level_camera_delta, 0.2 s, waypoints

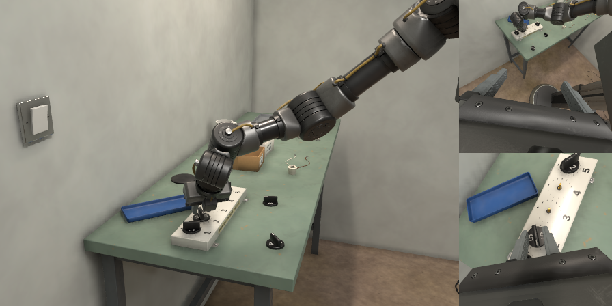R -73 493 1009, -19 77 61, 95 0 30, 28. L 326 69 486, -29 68 68, 91 -1 40, 110. Camera 554, 0 32 95, 100 0 0

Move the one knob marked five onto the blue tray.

R500507500499499500500 L500500500
